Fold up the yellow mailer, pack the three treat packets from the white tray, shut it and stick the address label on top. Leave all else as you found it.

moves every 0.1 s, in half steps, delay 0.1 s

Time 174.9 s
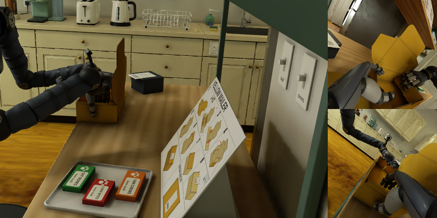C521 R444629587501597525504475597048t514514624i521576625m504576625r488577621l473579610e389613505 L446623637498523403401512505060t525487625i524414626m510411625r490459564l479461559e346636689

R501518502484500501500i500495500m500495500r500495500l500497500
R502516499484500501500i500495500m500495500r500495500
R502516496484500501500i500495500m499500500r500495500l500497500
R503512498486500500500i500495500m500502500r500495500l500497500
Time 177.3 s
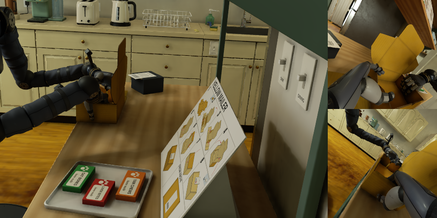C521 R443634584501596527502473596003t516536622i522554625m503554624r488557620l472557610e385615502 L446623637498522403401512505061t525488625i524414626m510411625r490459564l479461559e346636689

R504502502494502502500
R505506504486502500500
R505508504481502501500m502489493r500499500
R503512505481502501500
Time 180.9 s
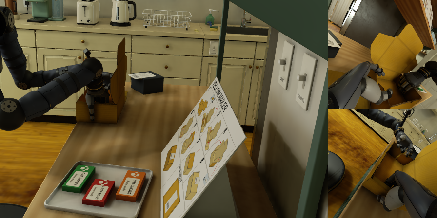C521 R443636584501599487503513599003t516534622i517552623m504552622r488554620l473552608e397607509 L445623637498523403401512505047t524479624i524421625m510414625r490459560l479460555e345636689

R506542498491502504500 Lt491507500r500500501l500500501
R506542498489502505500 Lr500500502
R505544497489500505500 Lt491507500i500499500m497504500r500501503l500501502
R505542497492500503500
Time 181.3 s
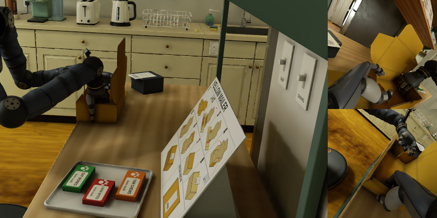C521 R444637585501598480503520598004t516533623i517551623m504552622r488554620l473552608e399605512 L445623637498522403401512505050t524481624i524419625m510414625r490459561l478460556e346636689

R504540495495500503500 Lr500500502l500500502
Li500499500
R504536495 Lr500500502
Ll501500501
Lt491507500
Rt502526490i502488495m501496499
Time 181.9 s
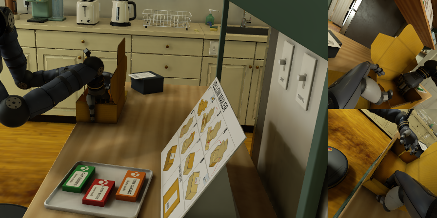C521 R444637585501598479503521598004t516533623i517551623m504552622r488554620l473552608e399605512 L445623637498523403401512505051t524482624i524418625m510414625r490459565l479460558e346636689

R504528495501500504500t501509498i501496499m500499500
R502518496504502502500t500499500i500501500m500501500r500501500l500501500
R502510496506502501500t500498499i499502500m499503500r500502500l500502500
R502502496507500503500t500498499i499504500m500504500r500504500l500504500 L502522499
R502496496512500499500r500503500
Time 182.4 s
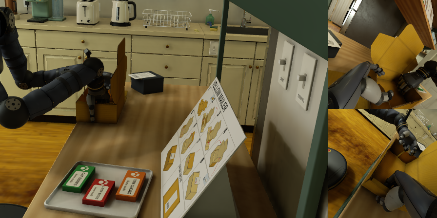C521 R444637585500598482504518598008t516530623i517552623m504553622r488555620l474554608e398606511 L445623637498522403401511505052t524484624i524418625m510415625r490459565l479460558e346636690

R503490498516500494500m500501500
R503488498514498486500t500501500
R506490498510498476500
R511492498507498471500
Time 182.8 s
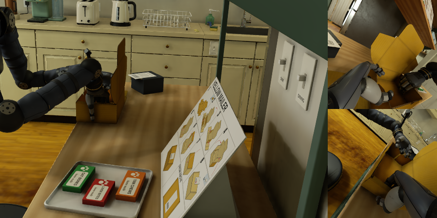C521 R444635585508599492504508600011t516529622i517555623m504556622r488558620l474556608e394608506 L445623637498523403401512505052t524484624i524418625m510415625r490459565l479460558e346636690

R515494497506498469500i500499500
R518496498508500468500t499499502i502503502m500505503r500503502l499506501
R518500498509500470500t499503501i504504502m501504503r500498502l499502501
R516504499506500469500t500508499i504501500m501501501
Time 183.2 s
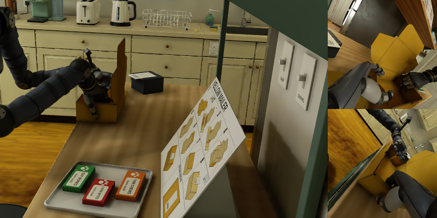C521 R447633584528596497504502600012t516530623i517556624m504557623r488558620l473557608e390610502 L445623637498522403401512505052t524484624i524418625m510415625r490459565l479460558e346636690

R516506499503500469500t499501501i502505501m500504501r500504500l500505500
R514506500503500469500i502505501r500505499l500506500
R513506501503500469500i501506501r500506499
R510508501503500472500m500501500r500503500
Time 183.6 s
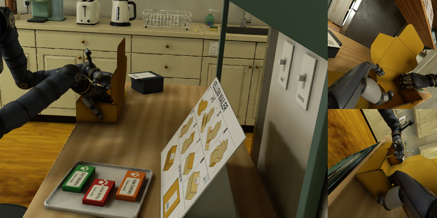C521 R451633584553585501504496600018t515531625i521564626m504563626r488562621l473564609e383614498 L445623637498522403401511505052t524484624i524418625m510415625r490459565l479460558e346636690

R506510501502502474500r500501501
R503514501502502484500i500499500
R503520501500500493500i500498500
R504516502i499497500
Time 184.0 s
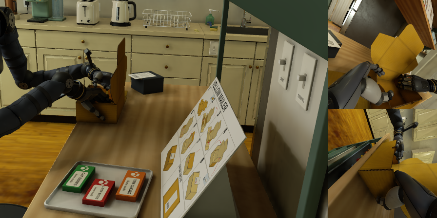C521 R452634584565576502504494600019t515530625i522565626m504563626r488564622l473565609e378617497 L445623637498522403401512505052t524484624i524418625m510415625r490459565l479460558e346636690

hold
hold
R502508499t501502500m500494500r500494500l500495500
hold
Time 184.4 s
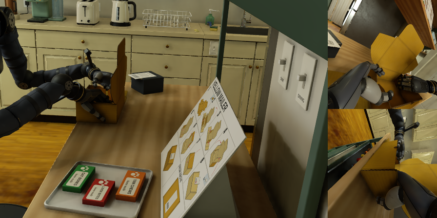C521 R452635584565576502504494600019t514530625i521564626m504563626r488563622l473565609e378617497 L445623637498522403401512505052t524484624i524418625m510415625r490459565l479460558e346636690

Rm500497500r500494500l500495500
Rt502516495i500492498m500498498l500497500
Rt503530487i500485494m500495496r500496498
Rt505539480i499480492m501491495r500494497
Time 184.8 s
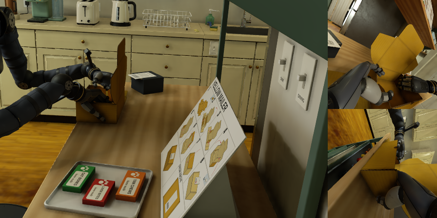C521 R452635584565576501504495600009t515534624i521557624m504558624r488557622l473559609e378617497 L445623637498522403401512505052t524484624i524418625m510415625r490459565l479460558e346636690

R502510503501500497500i499486494r501494497
R501514504501498494500t505535482l500499500
R501520504503496493500
R501524504502496492500
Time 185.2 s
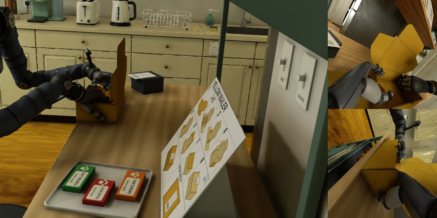C521 R453635584566575500505495600004t515535624i520554623m505555623r488556621l473558609e378617497 L445623637498523403401512505052t524484624i524418625m510415625r490459565l479460558e346636689

R501528502i500488495r500497499
R499532503501496490500
R499536503501496487500
R499540503
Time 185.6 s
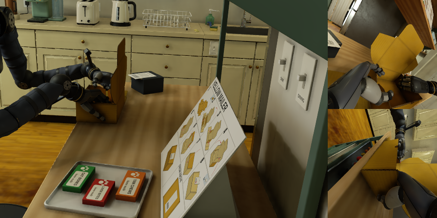C521 R453635584567574500506495600004t515535624i521553623m505555623r488556621l473558609e377618497 L445623637498523403401512505052t524484624i524418625m510415625r490459565l479460558e346636689

R499542503i499488494r500496498
hold
hold
R501536502t504529487i500491496m500497499r501497499
R502530503501496490500t504524491i501495498m500499500r501498499
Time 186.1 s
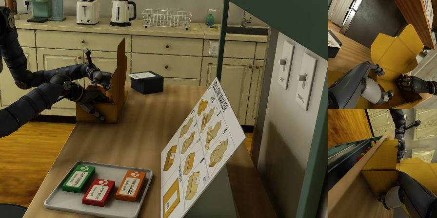C521 R452635584566575500506495600004t514535624i520553623m505555623r487556621l473558609e378618497 L445623637498522403401512505052t525483624i524418625m510415625r490459565l479460558e346636689

R502526503502496492500t503519493i501497499m499500500r500499500
R502520503501494494500t503517494i500498499
R502514503t502515495i500499499m500501500
R502510503502496496500t502513496i500499500
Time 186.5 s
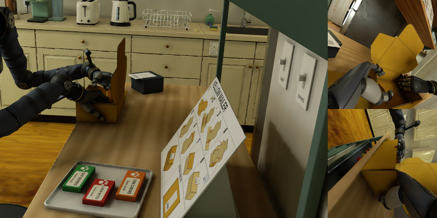C521 R452635584565576500505495600005t514535624i521554623m504556623r487556621l473558609e378617497 L445623637498523403401512505052t525483624i524418625m510415625r490459565l479460558e346636690

Rt502512496i500499500
Rt502511496i500499500
R502510503t502511497i500500499m500501501
Rt501511497i500501500
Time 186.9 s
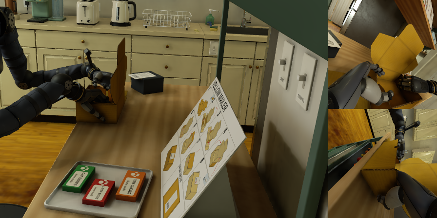C521 R452635584565576501505495600007t514534624i521555624m504556623r487556621l473558609e378617497 L445623637498523403401511505052t524484624i524418625m510415625r490459565l479460558e346636690

R501516502501498494500t501511497
R501520502r500499500
R501526502500498493500t501510497
R501532502
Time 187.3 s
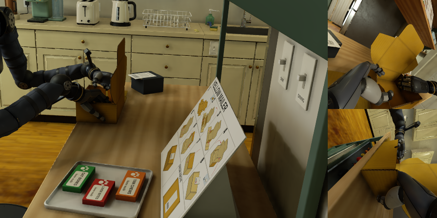C521 R452635584566575501505495600008t515534624i521556624m504557624r487556622l473558609e378617497 L445623637498523403401512505052t524484624i524418625m510415625r490459565l479460558e346636690

R501536502499498491500
R501540502499498488500r500498499
R500542500
hold
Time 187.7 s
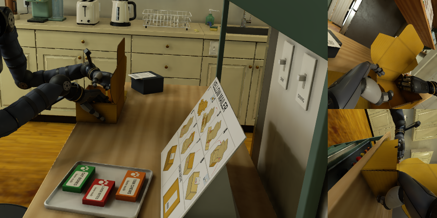C521 R452635584568574501506494600009t515533624i521556624m504557624r487556622l473558609e377618497 L445623637498523403401512505052t524484624i524418625m510415625r490459565l479460558e346636689

hold
hold
hold
R504532499499496491500t503520493i500495498m500498499r501498499
R504526499499496496500t504532486i500489495m500495497r501496499
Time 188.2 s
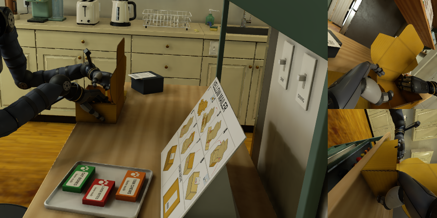C521 R452635584567575501505494600009t514533624i521556624m504557624r487556621l473558609e378617497 L445623637498522403401512505053t524484624i524418625m510415625r490459565l479460558e345636689

R506524498t506538481i499486494m500493496r501495498
R506524501i499486494l500499500
hold
Rm500495498
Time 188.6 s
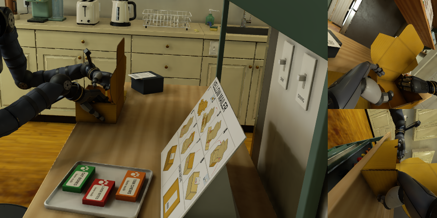C521 R452635584566575500506495600004t514535624i520553623m504555623r487555621l473557609e378617497 L445623637498522403401512505053t524485624i524418625m510415625r490459565l479460558e345636690

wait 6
R506528501502496492500
R506534501501496490500
R506538501501496487500
R506542501501496487500
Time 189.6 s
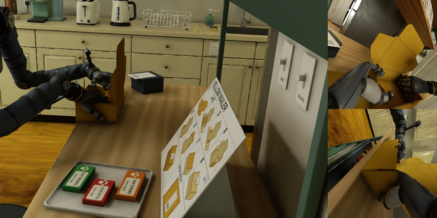C521 R452635584567574500506495600004t514535624i520553623m504554623r488555621l473557609e377618497 L445623637498523403401512505053t524484624i524418625m510415625r490459565l479460558e346636689

hold
hold
hold
R506536501501496490500t503520493i500494498m500498499r500498499
R506528501500496493500t501500500i500499500m500499500r500500501
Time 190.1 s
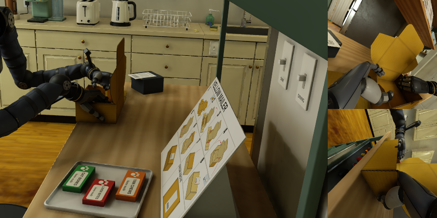C521 R452635584566575500506495600004t514535624i520553623m504555623r487555621l473557609e378618497 L445623637498522403401512505053t524484624i524418625m510415625r490459565l479460558e346636689

R506520501503496493500t500498500i500501500m500502500r500502500l500502500
R507514500501496494500t500498500i500503500m500503500r500503500l500503500
R506506498501496497500t501498499i500504500m500505500r500504499l500505500
R506500498502498499500t501493500i500510501m500509501r500509500l501508500
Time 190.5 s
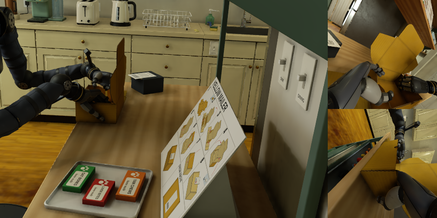C521 R452635584565576501505495600010t514531624i521555623m504557623r487557621l473559609e378617497 L445623637498522403401512505053t524485624i524418625m510416625r490459565l479460558e345636690

Rt501485500i500517502m500515502r500515500l500513500
Rt501489501m500513502
Rt500494500i500511501m500509501r500510500l499510500
Ri500506500
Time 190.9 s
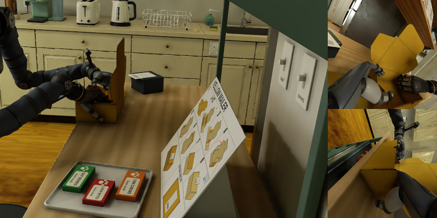C521 R452635584566575502504494600038t515519625i521572625m504572625r487572621l473572609e378617496 L445623637498523403401512505053t524485624i524418625m510416625r490459565l479460558e345636690

Ri500505500r500502500l500504500
Rm500501500
Ri501501500
Ri500497500
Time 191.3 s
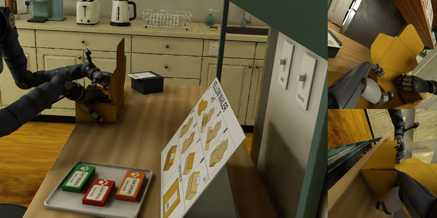C521 R452635584566575502504494600042t515519624i521578625m504574625r487575621l473577609e378617496 L445623637498523403401512505053t524485624i524418625m510416625r490459565l479460558e345636690

R504512499499500498500
R503518501499500496500i500496500
R503524501498500494500
R503532501498500494500
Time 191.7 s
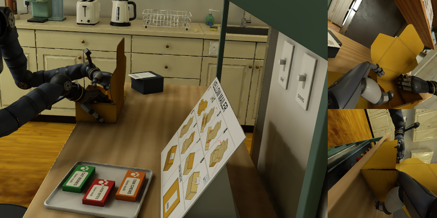C521 R452635584567574502504494600041t515519624i521575625m504574625r487575621l473577609e377617496 L445623637498522403401512505053t524485624i524418625m510416625r490459565l479460558e345636689

R503538498499500491500
R502542496
R502544496497500492500
hold
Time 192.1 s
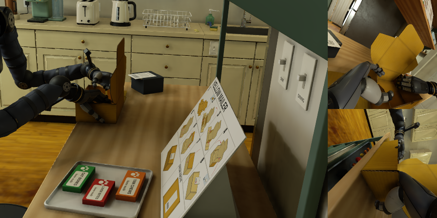C521 R452635585568573502504493600041t515519624i521574625m504574625r487575621l473577609e377618497 L445623637498522403401512505053t524484624i524418625m510416625r490459565l479460558e346636689

hold
hold
R506540494497498488500t500504500m500496500r500496500l500497500
R504540492494498487500t500505500i500501500m500495500r500495500l500496500
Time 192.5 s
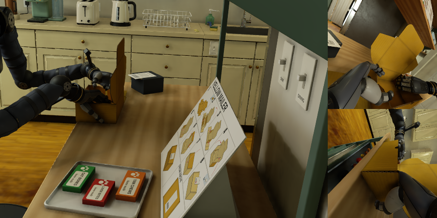C521 R452636585567575502505494600041t515519624i521574625m504574625r487575621l473577609e377618497 L445623637498522403401512505053t524484624i524418625m510416625r490459565l479460558e346636689

R504540492494500487500r500495500l500496500
R504540492494500487500t500504500m500495500r500495500l500496500
Rt500504500m500501500r500495500l500496500
R506538491495500489500m500501500r500495500l500495500
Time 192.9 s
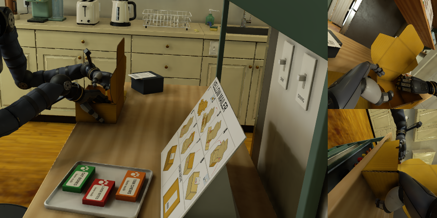C521 R452636585567575500504497600034t515524624i521575625m504570626r487568621l473572609e378617497 L445623637498522403401512505053t524484624i524418625m510416625r490459565l479460558e346636689

R506538491494500487500t500504500r500495500l500495500
R506538491494500487500t500504500r501500500l500495500
R506538491495498489500r500501500l500495500
R506538491495498489500t500504500l500495500
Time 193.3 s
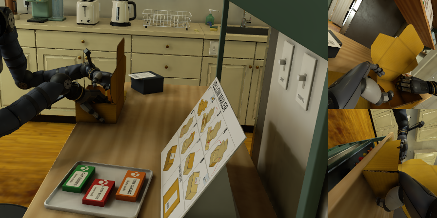C521 R452636584566575497504500600030t515529624i521575625m504572625r488566622l473566609e379617498 L445623637498522403401512505053t524484624i524418625m510416625r490459565l479460558e346636689

Rl500495500
Rt500503500l500495500
Rt500505499i500497500m500498500r500501500l499507500
Rt502519493i500489498m501494498l500510500
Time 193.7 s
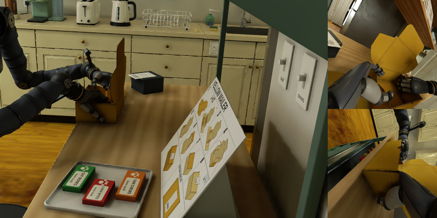C521 R452636584566575497504501600028t515531624i521576625m504572625r487567622l473560609e379617498 L445623637498522403401512505053t524484624i524418625m510416625r490459565l479460558e346636689

R506536491t504532485i499482496m501490497
R506534491t505535482i499481495m501490496r500499499
R506532494499498488500t504535482i499483495m500491497r501494498l500499500
R507532496501496490500m500493498l500498500
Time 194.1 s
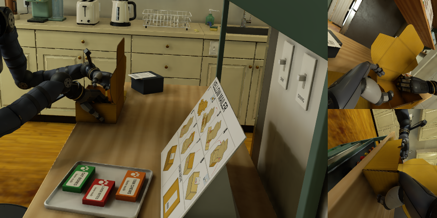C521 R452636584566575495505502600015t515536623i521566624m505565624r487567622l473570609e379617498 L445623637498522403401512505053t524484624i524418625m510416625r490459565l479460558e346636689

R505530497l500497500
R505528497t505533483r500498500
R507526496503494491500m500494498
R507524496r500498500
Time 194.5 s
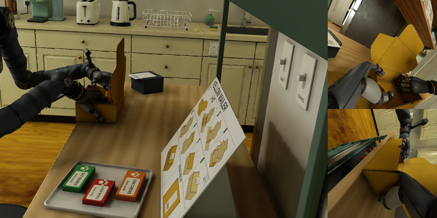C521 R452636583565575494506503600012t515537623i520564624m504563623r488562620l473567609e380617498 L445623637498522403401512505053t524485624i524418625m510416625r490459565l479460558e345636689

hold
R505522497
R505520497503494493500r500499500
hold
R506518498
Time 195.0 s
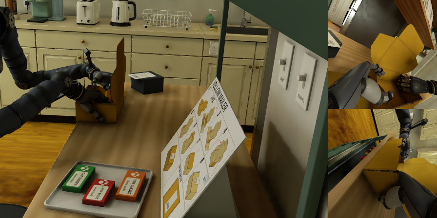C521 R452636583565576494506503600012t515537623i520564624m504563623r488562621l473567609e380617498 L445623637498522403401512505053t524485624i524418625m510416625r490459565l479460558e345636689

Rr499500500
R506520498
R505524497503494491500
R505528497502494489500
R505532497502494489500r501500500
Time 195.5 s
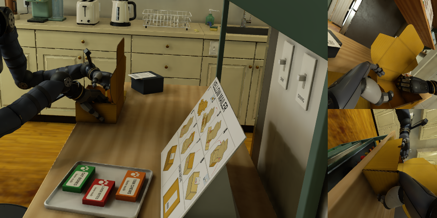C521 R452636583566575494506503600012t515537623i520564623m504563623r487562621l473567609e380617498 L445623637498522403401512505053t524485624i524418625m510416625r490459565l479460558e345636689

R505538497504494488500
R505540497503494486500
R505542497
hold
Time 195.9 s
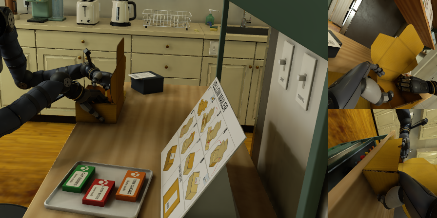C521 R452636583566575494506503600012t515537623i520564623m504563623r488563621l473567609e379617498 L445623637498522403401512505053t524485624i524418625m510416625r490459565l479460558e345636689

Rr500499500
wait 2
R506532498504494488500t504528487i500492498m500496499r500501500
R506524498505494489500t503524490i500494499m500497500
R504516499506494491500t503521492i500496499m500498500
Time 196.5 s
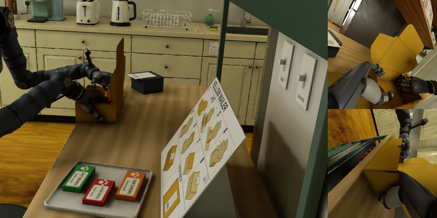C521 R452636583565576494506502600012t515536623i520564624m504563624r488563621l473567609e379617498 L445623637498522403401512505053t524485624i524418625m510417625r490459565l479460558e345636689

R506508501506494494500t502518493i500497499m500499499
R506500501507494496500t502517493m500499499
R504492502508496497500t502516494i500498500
Rt502515495m500499500
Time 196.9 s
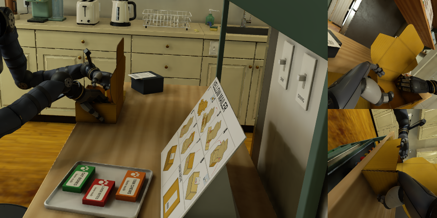C521 R452636583564576496506501600013t515536623i520565624m504564624r488563621l473567609e380616497 L445623637498522403401512505054t524486624i524418625m510417625r490459565l479460558e345636690

Rt501514495i500499500
R502498503t500513495
hold
Rt500515495i500496499m500497500r500499500l500498500
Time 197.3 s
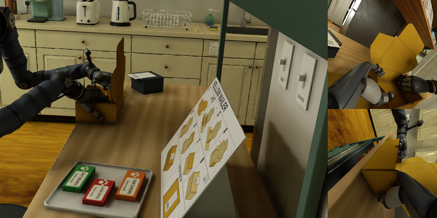C521 R452635583565576497505499600014t516536624i521565624m504564624r488563621l473567609e379616497 L445623637498523403401512505054t524487624i524418625m510418625r490459565l479460558e345636690

hold
Rt499515495i500497499
hold
hold
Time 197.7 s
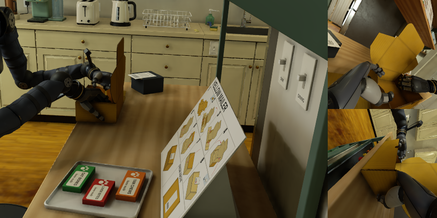C521 R452634583565576498505499600012t516536624i521563624m504563625r488563621l473565609e379616497 L445623637498523403401512505054t524486624i524418625m510418625r490459565l479460558e345636690

R504506502506498498500t500523491i500495499m500497499r500498500
R504508502509498499500t501527488i500493498m500495498
Rt501528488i500492498m500494498l500499500
Rr500497499l500498500
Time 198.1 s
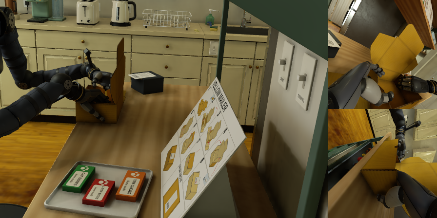C521 R452635583565576500505496600010t516537624i521562624m504562624r488562621l473565609e378617497 L445623637498523403401512505054t524486624i524418625m510418625r490459565l479460558e345636689

R502504503
Rt500527487
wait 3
R501504504505494497500t501530486i500493498m500495498r500497499
R502504506t501531485
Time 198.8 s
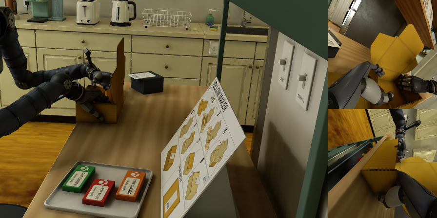C521 R452635583565576499506496600008t516537624i521561624m504561624r488561621l473563609e378617497 L445623637498523403401512505054t524486624i524418625m510418625r490459565l479460558e345636689

R502504506505494497500
hold
hold
hold
R499512506503494493500
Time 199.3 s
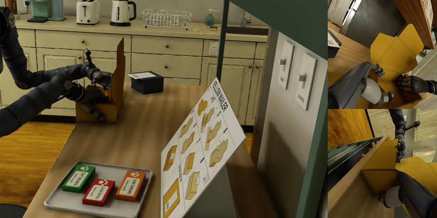C521 R452635583565576500505495600008t516537624i521559624m504560624r488560621l473563609e378617496 L445623637498523403401512505054t524486624i524418625m510418625r490459565l479460558e345636689

R499518506502494492500
R499526506500494493500i499495498
R499534506501494490500
R499540506499494488500t503531485i499493497
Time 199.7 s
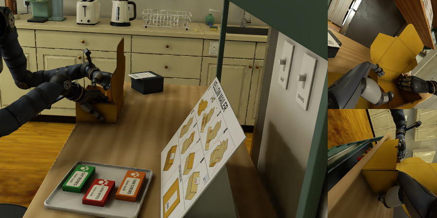C521 R452635583567575500505496600008t516537624i520559623m504560624r488560621l473563609e378617497 L445623637498523403401512505053t524486624i524418625m510417625r490459565l479460558e345636689

R498546504498494487500
R499548503
R499548503498494487500
hold
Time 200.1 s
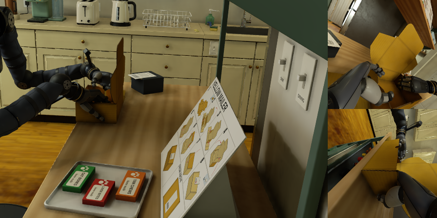C521 R452635584567575499505497600008t516537624i520559623m504560624r488560621l473563609e378617497 L444623637498523403401512505053t524486624i524418625m510417625r490459565l479460558e345636689

hold
hold
hold
R503536501502494489500t504534483i500492497m501495498
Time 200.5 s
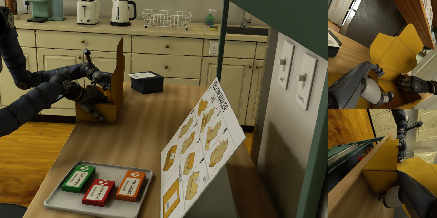C521 R452635584567575499505497600008t516537624i520559623m504560624r488560621l473563609e378617497 L444623637498523403401512505053t524486624i524418625m510417625r490459565l479460558e345636689

R503526501504494492500t504536481i500490496m501494497r500497499
R506514501507496496500t505537480
R504506502508496497500
R505504504
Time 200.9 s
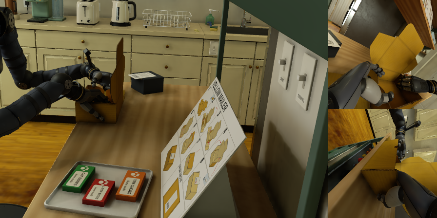C521 R452635583564577500505496600004t515538624i520557622m505558623r487559620l473563609e379616497 L445623637498522403401512505054t524487624i524418625m510418625r490459565l479460558e345636689

R503504505i500493497m500496498
hold
Rr501497499
R502512503503494493500
R502518503501494490500
